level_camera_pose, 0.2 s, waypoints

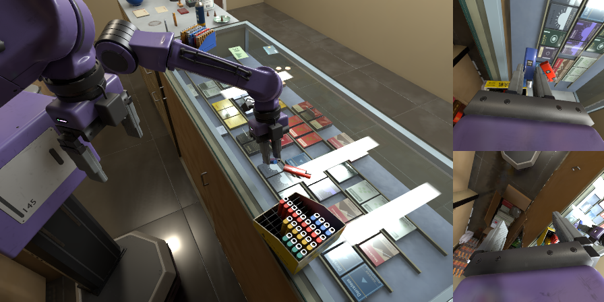R -203 309 294, 0 100 0, 33 0 94, 94. L 99 548 477, 13 96 -25, 92 -2 40, 23. Camera 610, -4 74 68, 100 5 0
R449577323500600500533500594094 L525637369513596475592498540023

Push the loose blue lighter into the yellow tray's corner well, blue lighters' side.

L525635365522587456590500544000
